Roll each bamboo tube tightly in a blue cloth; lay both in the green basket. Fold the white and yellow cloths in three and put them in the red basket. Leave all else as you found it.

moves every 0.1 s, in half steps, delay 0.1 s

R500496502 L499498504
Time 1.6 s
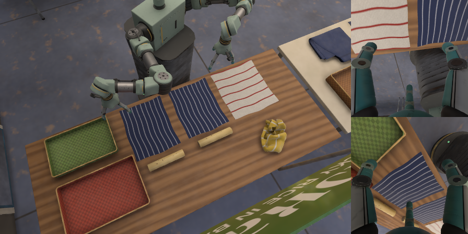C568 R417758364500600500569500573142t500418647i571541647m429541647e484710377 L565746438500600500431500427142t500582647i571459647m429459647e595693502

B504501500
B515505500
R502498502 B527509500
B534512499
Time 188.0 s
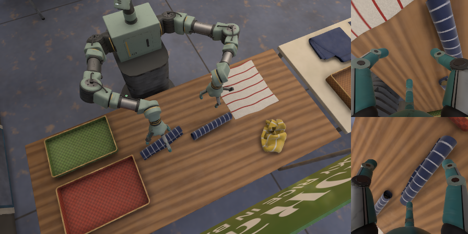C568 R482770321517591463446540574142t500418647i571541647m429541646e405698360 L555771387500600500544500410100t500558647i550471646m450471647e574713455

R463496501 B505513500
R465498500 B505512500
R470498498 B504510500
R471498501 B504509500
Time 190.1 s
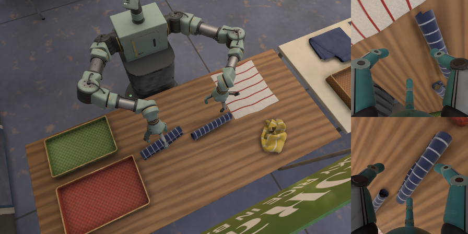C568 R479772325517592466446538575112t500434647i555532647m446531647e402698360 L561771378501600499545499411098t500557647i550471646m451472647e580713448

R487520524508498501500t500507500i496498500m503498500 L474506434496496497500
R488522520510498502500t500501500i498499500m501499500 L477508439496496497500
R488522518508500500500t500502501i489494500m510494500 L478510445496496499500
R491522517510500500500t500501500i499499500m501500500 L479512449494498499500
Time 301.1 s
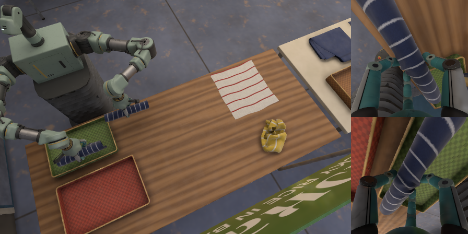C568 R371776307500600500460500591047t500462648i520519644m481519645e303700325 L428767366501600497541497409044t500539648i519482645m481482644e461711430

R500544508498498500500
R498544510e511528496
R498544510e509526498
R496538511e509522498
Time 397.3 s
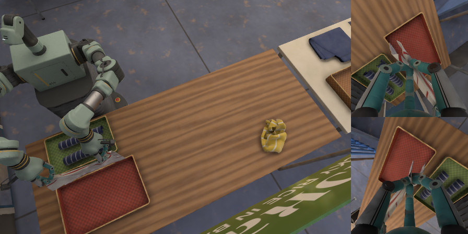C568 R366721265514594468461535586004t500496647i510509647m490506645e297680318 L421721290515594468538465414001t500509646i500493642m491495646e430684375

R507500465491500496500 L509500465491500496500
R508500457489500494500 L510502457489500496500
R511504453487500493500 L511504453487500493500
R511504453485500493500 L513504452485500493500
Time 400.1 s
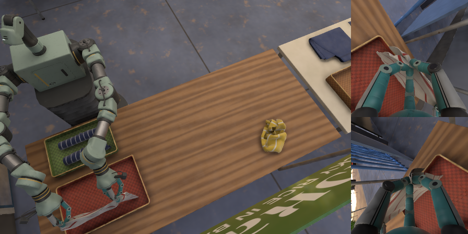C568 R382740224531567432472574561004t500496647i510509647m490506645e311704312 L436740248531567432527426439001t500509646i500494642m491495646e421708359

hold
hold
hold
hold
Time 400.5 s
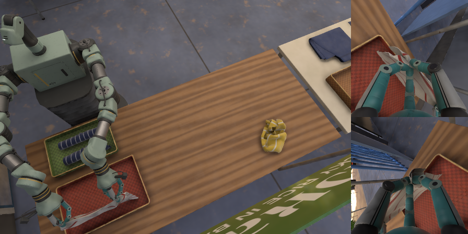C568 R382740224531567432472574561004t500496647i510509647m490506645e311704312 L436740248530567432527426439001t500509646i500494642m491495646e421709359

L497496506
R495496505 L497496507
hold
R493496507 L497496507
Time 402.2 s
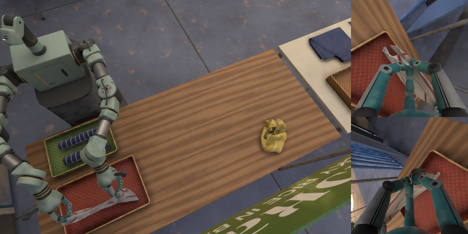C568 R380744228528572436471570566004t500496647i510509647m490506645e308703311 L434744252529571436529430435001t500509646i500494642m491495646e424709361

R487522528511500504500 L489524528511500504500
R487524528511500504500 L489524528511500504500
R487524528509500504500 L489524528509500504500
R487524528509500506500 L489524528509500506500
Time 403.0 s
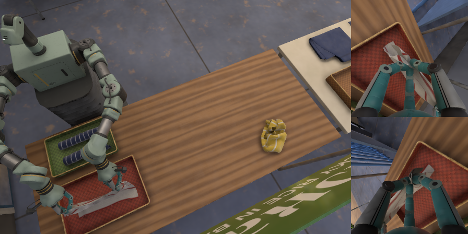C568 R376752236525579444468561573004t500496647i510509647m490506645e303704309 L431753260525579444532439428001t500509646i500494642m491495646e428710363

R487522526509500504500 L489522528509500504500
R489522528509500504500 L489522528509500504500
R489524526509500504500 L489524528509500504500
R489524528509500504500 L489524526509500504500
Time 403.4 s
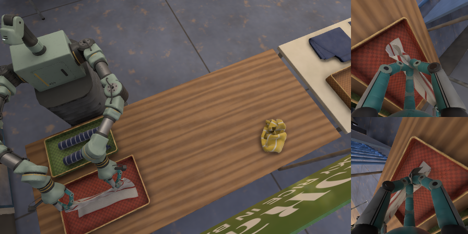C568 R374757239523582448467557575004t500496647i510509647m490506645e301703309 L429757264524582448533443425001t500509646i500494642m491495646e430710364

R487524528509500504500 L489524526509500504500
R487522528509500504500 L489522526507500503500
R487522528507500503500 L489522528507500503500
R487522526507500503500 L489522528507500503500
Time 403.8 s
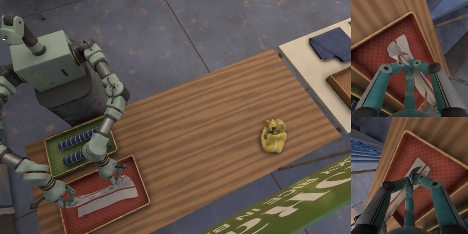C568 R373761243522585453466552578004t500496647i510509647m490506645e299704308 L427761268522585452534448422001t500509646i500494642m491495646e432711365

R489524528507500503500 L489524528509500504500
R487522526509500504500 L489524528509500504500
R487522528509500504500 L487524528509500504500
R487520526507500503500 L489522526507500503500
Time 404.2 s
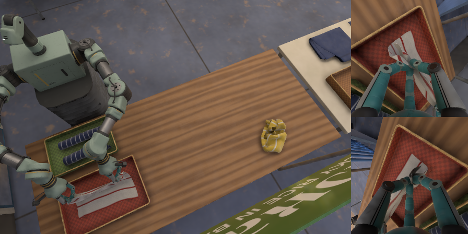C568 R371765247520588456465548580004t500496647i510509647m490506645e298705308 L426765272520588456535452420001t500509646i500494642m491495646e433712366

R489520524507500503500 L489518524507500503500
R492516521506500503500 L492514521506500503500
R492514519506500503500 L493512517506500503500
L495508513
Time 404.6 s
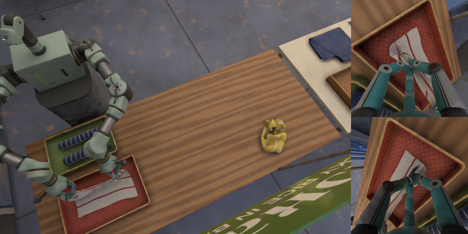C568 R369768251518590460464544582004t500496647i510509647m490506645e296705307 L424769275518590460536456418001t500509646i500494642m491495646e435713367

R496504509 L496504509
hold
hold
hold
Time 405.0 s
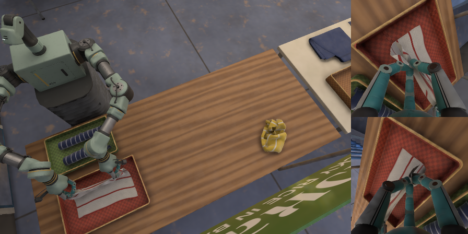C568 R369770252518591462463542583004t500496647i510509647m490506645e296706307 L423770277518591461537458417001t500509646i500494642m491495646e435713367

hold
hold
L500496502
R500496500 L500496500
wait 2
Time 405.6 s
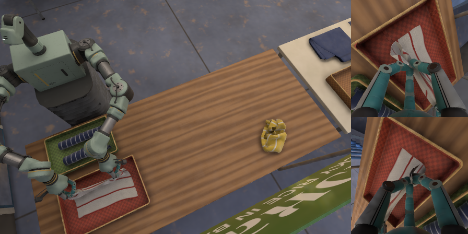C568 R369770252517591462463542583004t500496647i510509647m490506645e296706307 L423770277518591461537458417001t500509646i500494642m491495646e435713367

hold
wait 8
R494498509502500500500 L497500506502498502500
R491500515504500503500 L495506507506498503500
R490504519506500503500 L495512507507498503500
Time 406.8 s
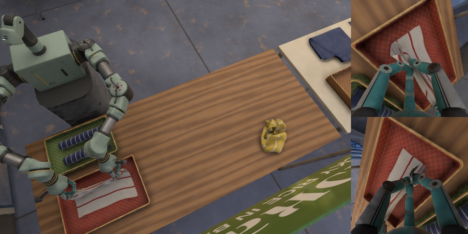C568 R369770252517591462463542583004t500496647i510509647m490506645e296706307 L423770277518591462537458417001t500509646i500494642m491495646e435713367

R490508519506500503500 L497518504507500503500
R494516511506500503500e512508500 L500522500
R497524504 L503526494
R501526494 L506526491498500500500
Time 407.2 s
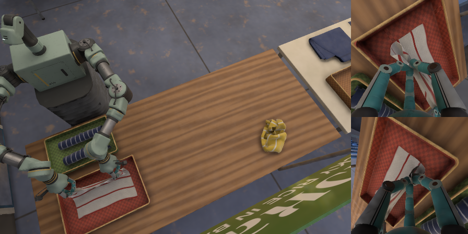C568 R368771254516592464463540584004t500496647i510509647m490506645e295706307 L423772277516592465538461416001t500509646i500493642m491495646e434715366

R504526491498500500500 L507524487496500499500
R507524487496500499500 L509520485493500497500
R507522483494500497500 L510520481493500497500
R510522481493500497500 L510518480493500497500
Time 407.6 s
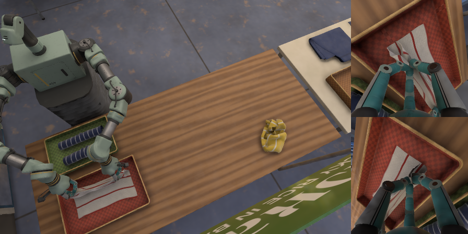C568 R368775253516592465462538584004t500496647i510509647m490506645e297708307 L424777275516592464538461416001t500509646i500493642m491495646e433718365

R508520477493500497500 L510518478493500497500
R511518476491500496500 L510516478493500497500
R511518476491500496500 L510518480491500496500
R510518478491500496500 L510516480491500496500
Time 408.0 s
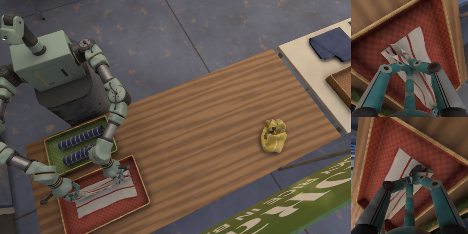C568 R370780249517591461463542583004t500496647i510509647m490506645e299712307 L426780271518590460537457418001t500509646i500494642m491495646e431721363

R510516478491500496500 L510516480491500496500
R510518478491500496500 L510516480491500496500
R510518478491500496500 L510516480491500494500
R508518477489500496500 L510516480489500494500
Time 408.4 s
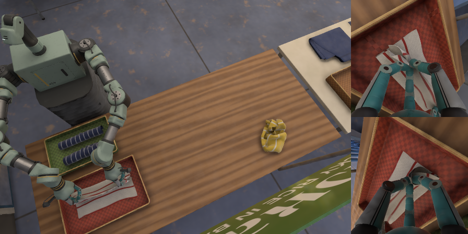C568 R372782246519589458464546581004t500496647i510509647m490506645e301716307 L427783268519588457536453420001t500509646i500494642m491495646e430724362

R508518479489500496500 L510518480489500494500
R508516479489500494500 L510518480489500496500
R510516478489500494500 L510516480491500496500
R510516478489500494500 L510514480491500496500
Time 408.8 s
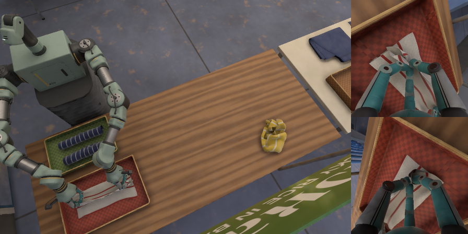C568 R374786241521585452465552578004t500496647i510509647m490506645e303719307 L429786263522585452535447423001t500509646i500494642m491495646e428728361

R510516478489500496500 L510516480489500496500
R510516478489500496500 L512514480489500494500
R508516477489500496500 L512514480487500493500
R510516478487500493500 L510514480489500494500
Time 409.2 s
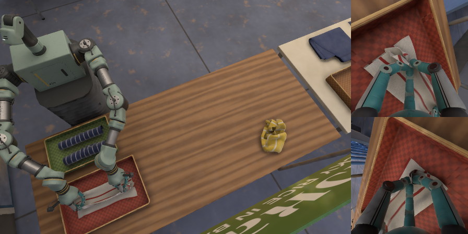C568 R376789237523582448466557575004t500496647i510509647m490506645e305723307 L431789259524582447534442426001t500509646i500494642m491495646e426731360

R510514478487500493500 L510514480489500496500
R508512479487500493500 L510512480489500496500
R508510481489500496500 L509510483489500496500
R505506485491500496500 L507508487491500496500
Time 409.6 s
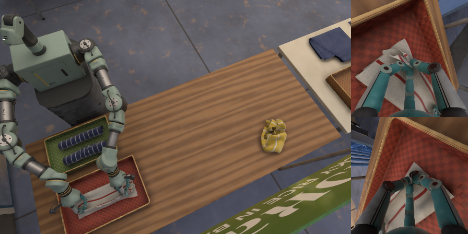C568 R378792233526578443468563571004t500496647i510509647m490506645e307727308 L433792255526578443532437429001t500509646i500494642m491495646e423734359

R504506491 L504504491493500497500
hold
R500500500
hold
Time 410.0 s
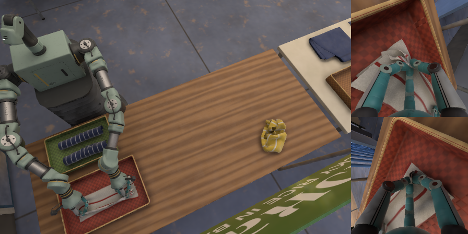C568 R379793230527575440469566568004t500496647i510509647m490506645e309729308 L434793252527575439531433432001t500509646i500494642m491495646e421737358

R499496504498500500500
hold
hold
R497496504
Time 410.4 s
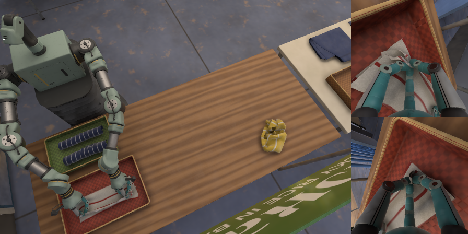C568 R379793230527575439469566568004t500496647i510509647m490506645e309730308 L434793252527574439531433432001t500509646i500494642m491495646e421737358

hold
hold
L499496506
hold
hold
hold
L499496506
hold
hold
hold
L499496506
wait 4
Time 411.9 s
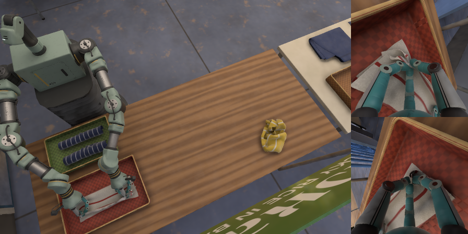C568 R379793230527575439469567568004t500496647i510509647m490506645e309729308 L434793252527574439531433432001t500509646i500494642m491495646e422737359

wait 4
Rt500517489m516490489 Lt500484490i490509492m520511486
R495496503t500507494i487489491m509495494 L499496504t500492494i498505497m512506492
R498496502498500498500t500490498i502498497m496502499 L501496504498500500500t500507499i512497503m497498498
R498494500t500480500i512504500m489507502 L502496502t500516500i520492505m487492500
R498494500t500479501i514506501m487508503 L502496502t500517501i522491505m486491501
R500494500498500500500 L500494502498500498500i515495503
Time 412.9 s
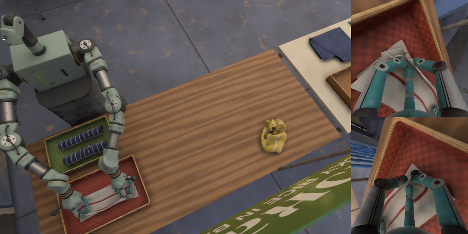C568 R379793229528574439470567568020t500482646i515509645m484509645e309730308 L435793252527574439531433433020t500520646i513489645m485492645e422737359

R500494500496500499500t500495501i505503501m496502501 L500494502496500497500t500503500i506499501m495497501
R500494500t500501500i501501500 L500494502
R498494500t500501500 L502494500t500499500
R498494500498500498500 L502496500498500500500
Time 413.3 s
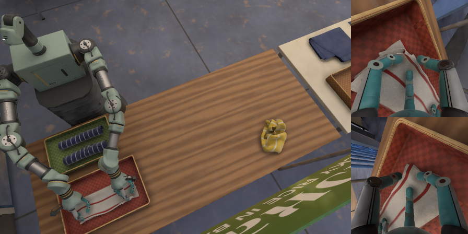C568 R379793228528573438470568567037t500474647i523513647m477513647e309730308 L435793252528573438530432433036t500526646i523487646m477487646e422737359

R500496500 L502496500498500500500
R500496500498500498500 L500496502
L499494504498500500500
R498496502498500500500
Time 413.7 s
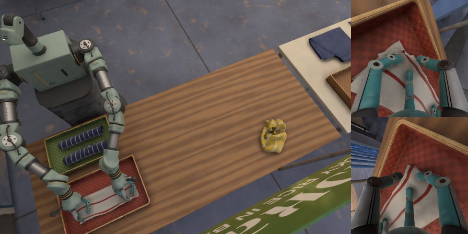C568 R379792227529573437471569566036t500474647i523513647m477513647e310730309 L435793251528573437530431434036t500526646i523487646m477487646e421737358

R497496504
hold
hold
R500488500498502500500 L502490500498500498500
R501482494496502499500 L505482497496500497500
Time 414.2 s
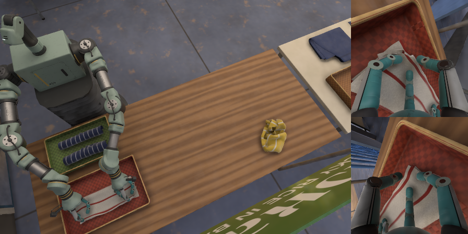C568 R379792227529572437471569566036t500474647i523513647m477513647e310730309 L435793251528572437530431434036t500526646i523487647m477487646e421737358

R502470490494502499500 L505470493494500497500
R500464492494500499500 L505462495494500497500
R498456498e506482501 L502454502498500498500
R493450505502500500500e500472500 L498448512502500500500
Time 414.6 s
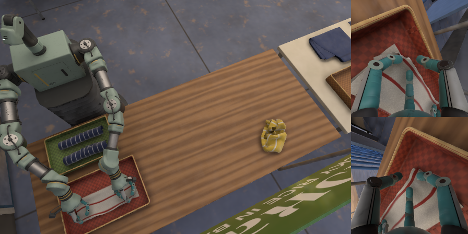C568 R380789225529570435472571564036t500474647i523513647m477513647e311730309 L437789249529570435529429436036t500526646i523487647m477487646e421736358

R489448514506500503500 L496444522506500503500
R486448522509500504500 L493446527509500504500
R485450526509500504500 L494450531511500504500
R485452528511500504500 L492452531511500506500
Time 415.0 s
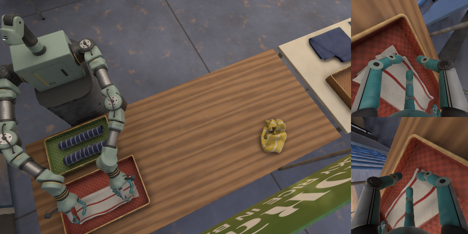C568 R379782226528572436471570566036t500474647i523513647m477513647e309724308 L436782251529572437529430434036t500526646i523487647m477487646e424731359

R485456528513500507500 L494454533513500507500
R482456529513500507500 L493458535513500507500
R482460531515500507500 L493460537515500507500
R480460533515500507500 L496462542515500507500
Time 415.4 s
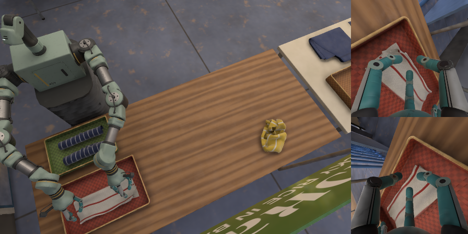C568 R376776230526577441469564570036t500474647i523513647m477513647e306718308 L435775255527577442531436430036t500526646i523487647m477487646e427725361

R479462537515500507500 L496462544515500507500
R478464539515500507500 L495464548515500507500
R478466541515500507500 L497466550513500507500
R478468543515500507500 L496470552513500507500
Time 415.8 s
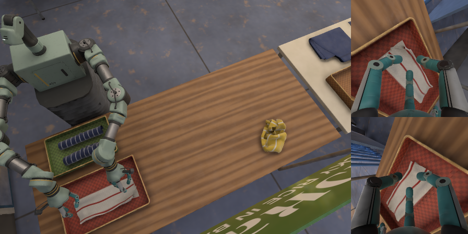C568 R373770235523582448467557575036t500474647i523513647m477513647e302713307 L435769263523583449534444425036t500526646i523487647m477487646e431719363

R476470540513500507500 L497474550513500507500
R478474539511500504500e487474502 L497478548513500505500
R481480533509500504500 L496482542511500504500
R485486526507500503500 L498486534
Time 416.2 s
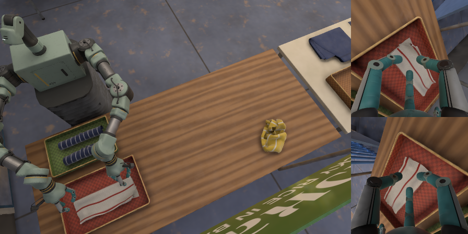C568 R370766241520586454465550579036t500474647i523513647m477513647e299708307 L434766270521586454535450421036t500526646i523487647m477487646e435714367

R488490518506500503500
L500494512
R497496506 L499496506502500500500
hold
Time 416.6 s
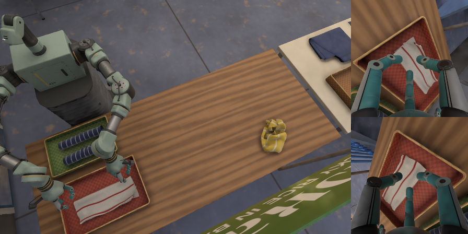C568 R368764244519588456464548580036t500474647i523513647m477513647e297705308 L434765274520588456536452420036t500526646i523487647m477487646e437712369

hold
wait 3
L500498502
R500498502 L498498500
hold
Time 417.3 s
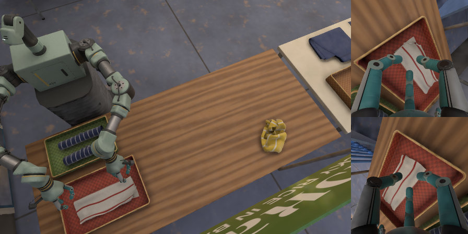C568 R368764244519588457464547580036t500474647i523513647m477513647e297705308 L434765274520588457536453420036t500526646i523487647m477487646e437712369

L498498502
R499498504
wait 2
B500501500
B500504500
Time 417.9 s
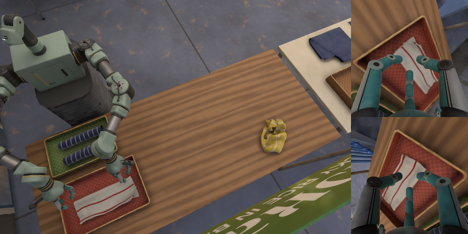C568 R368765244519588457464547580036t500474647i523513647m477513647e297705308 L434765273520588457536453420036t500526646i523487647m477487646e437712368

B500509500
B500515500
B500520500
B500525500
